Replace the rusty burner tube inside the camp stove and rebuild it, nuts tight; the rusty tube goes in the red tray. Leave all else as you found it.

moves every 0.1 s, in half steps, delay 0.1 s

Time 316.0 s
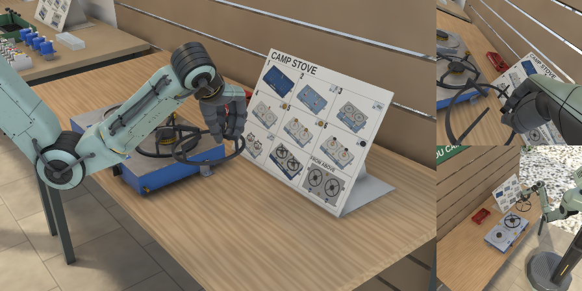C529 R489644524501600509539491592000t521548648i528567650m505564649r484560645e411639489

R442494593503486503500
R440498592503486503500
R440500592503486503500
R440500592501486504500
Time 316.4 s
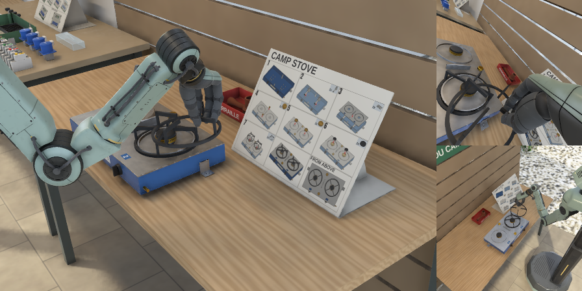C529 R476644544499599510529491595000t521548648i528567650m505564649r484560645e405642496

R442500591501486504500
R442500591503486503500
R442500591503486503500
R441500589503486503500
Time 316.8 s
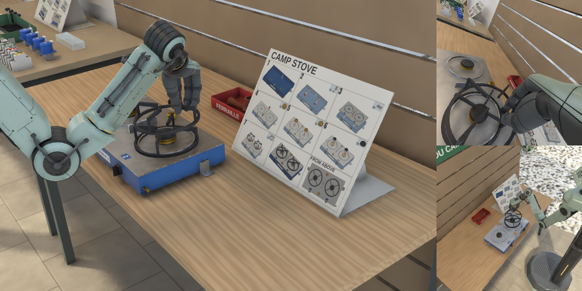C529 R463644565497599510519491598000t521548648i528567650m505564649r484560645e401643504

R442500591503486503500
R442498591503486503500t501542477r501496498
R442498591503486503500
R442500591503486503500
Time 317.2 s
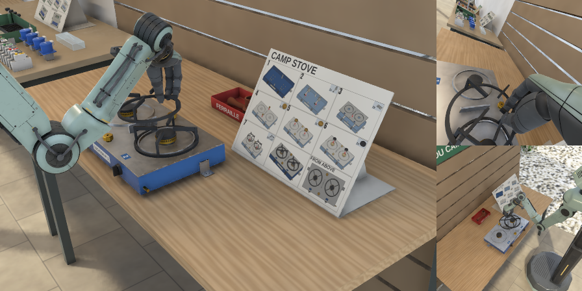C529 R450645585494599510508491599000t521548648i528567650m505564649r484560645e398642512

R442500591503486503500
R443502588503486503500
R445510583503486501500
R451522575503488501500
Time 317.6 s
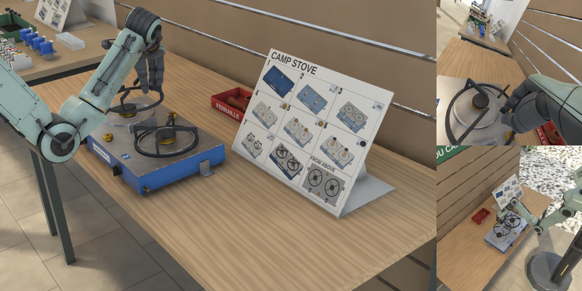C529 R437646605492599509497490599000t521548648i528567650m505564649r485560645e396641521

R466534551
R483540527503496501500
R495540510
R501534502
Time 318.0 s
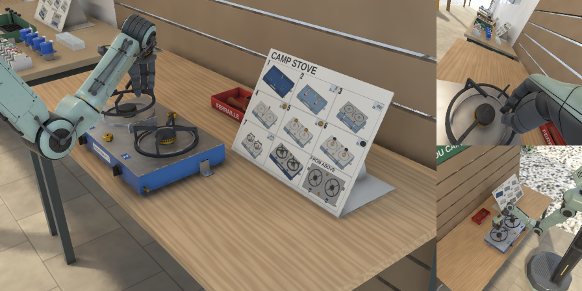C529 R431655613491599509493490599000t521548648i528567650m505564649r485560645e392642522

R501518497
R501504497
hold
hold
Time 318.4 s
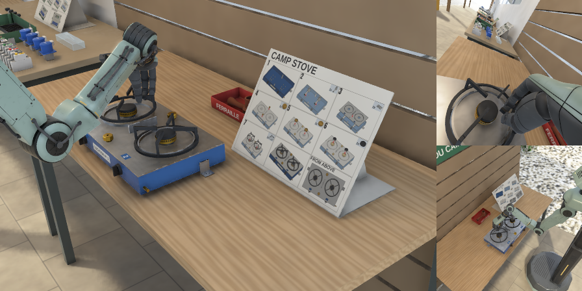C529 R432658613491599510493489599000t521548648i528567650m505564649r485560645e391642521

Rt500542477i498471485m501491495r500497499
hold
hold
R499496498
hold
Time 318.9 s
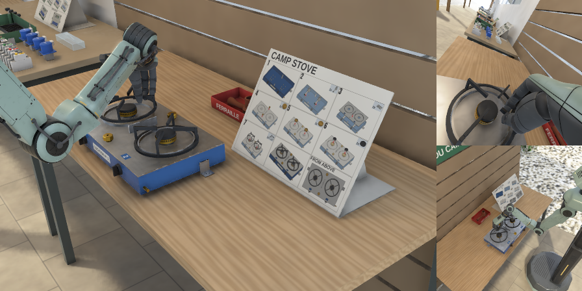C529 R432658613491599510493489599000t520548648i526568650m505564649r484561645e391642521

hold
hold
R498500501499506503500
R498502501497510503500
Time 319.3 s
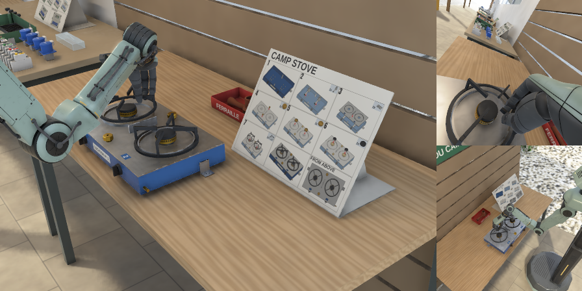C529 R432658613491599510495490599000t520548648i526568650m505564649r484561645e391642521

R498508501
R500514500
R500518500
R499516498
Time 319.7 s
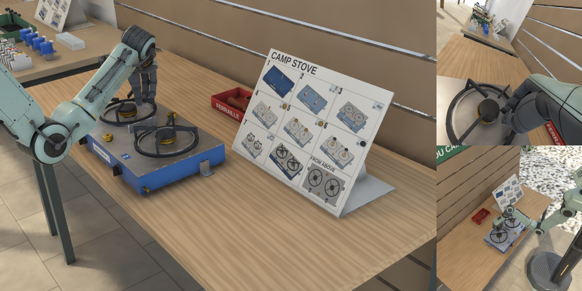C529 R431661613490599509498491600000t520548648i526568650m505564649r484561645e390643520

R499508498t500541478i500470485m501490496r501496498
hold
hold
hold
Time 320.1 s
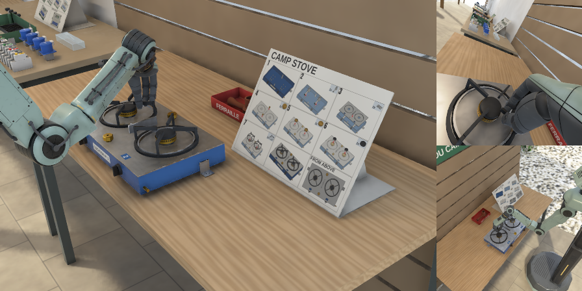C529 R431662613490599509498491600000t520548648i526567650m505564649r484560645e390643519

R500500500t500532485i500477489m501493496r500497499
R500502500t499511496i500492497m500497499r500499500
Rt499500500i498500500m500501500r500500499
Ri495501500r500501500
Rt500500499i499501500m500501500
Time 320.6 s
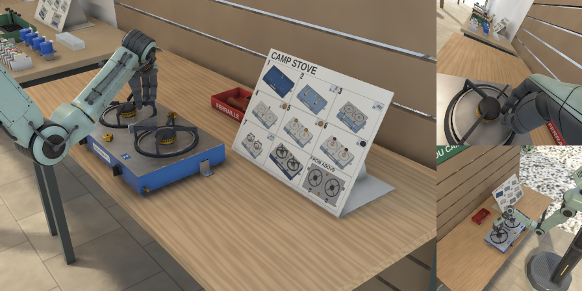C529 R431662613490599509498491600003t520545649i527569651m505565649r484562645e390643519

R502498499t500501500i499500500
R500482500t500500499i499501499m500501499r500501499
R500460500500502500500t499495499i499505499m500506499r500506500
R497442497501504497500t499491499i500509499m500510500r500514500
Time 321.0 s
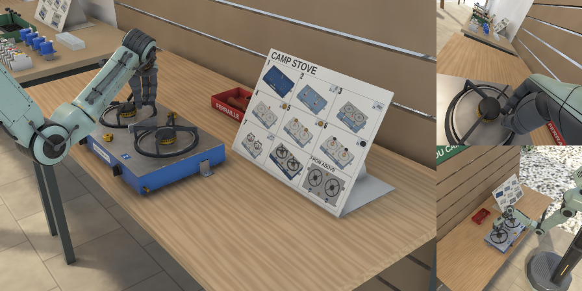C529 R431660613490599509498491600005t520544649i526570650m505567649r484563645e391643520

R491436492501508497500t499496500i501502500m500503501r500507500
R479440486503518497500t500497501i501502500m500502501r500505500
R470446480506528494500t500496501i501503501m500504501r500505500
R465450478506532492500t500493500i500508500m500509500r500509500
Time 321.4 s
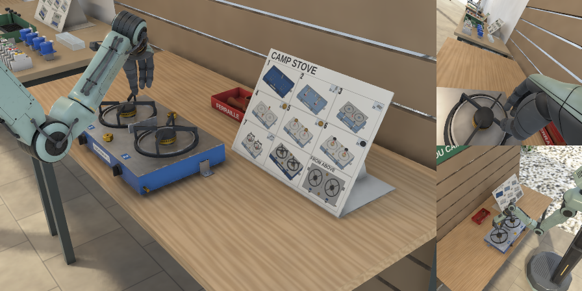C529 R429646610494599512509488599017t519538648i527575650m505573650r484574645e387644519

R465454478506532492500t500490500i500510500m501510500r500511500
R468458479506532492500t500489500i500511500m501511500r500511500
R470464480506528492500t500490500i500509500m500510500r500510500
R476472485504520494500i500505500m500506500r500506500
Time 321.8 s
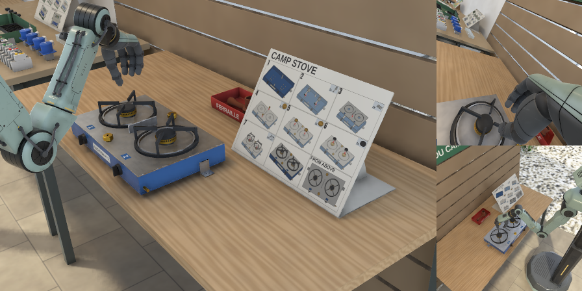C529 R422636606505598518532482593042t519526649i527588650m505586650r484587645e379647515

R484480490503514497500i500501500
R494490496
hold
hold
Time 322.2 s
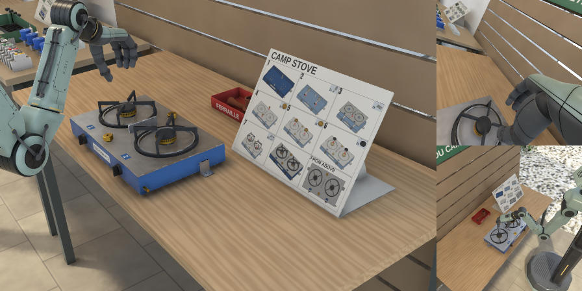C529 R419632604508598520540479589050t519522648i527591650m505590650r484591645e377647515

hold
hold
hold
hold
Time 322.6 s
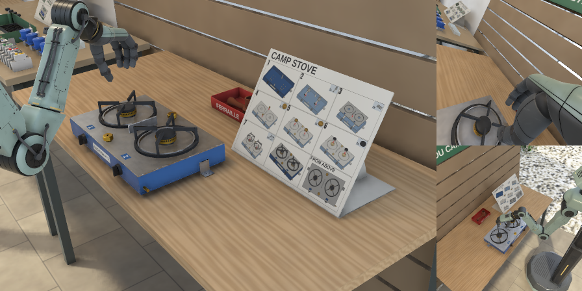C529 R419632604508598519539479590050t519522649i527590650m505590650r484591645e378647515

R500500500500502500500
hold
hold
hold
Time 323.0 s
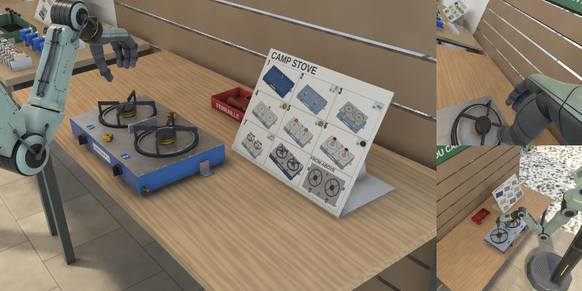C529 R419632604508598519540479589050t519522649i527590650m505590650r484591645e377647515

hold
hold
hold
hold
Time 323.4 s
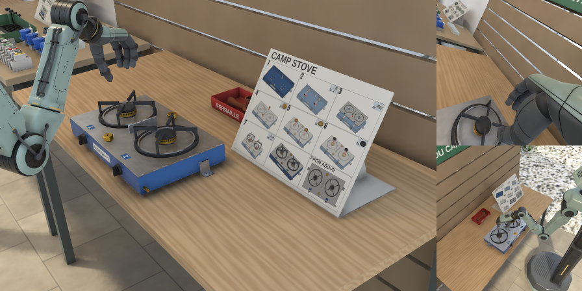C529 R419632604508598519540479589050t519522649i527590650m505590650r484591645e377647515

hold
hold
hold
hold
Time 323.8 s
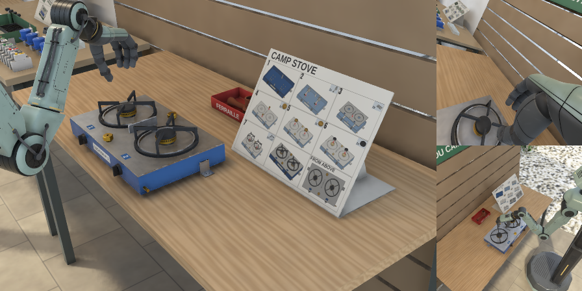C529 R419632604508598519540479589050t519522649i527590650m505590650r484591645e377647515

done
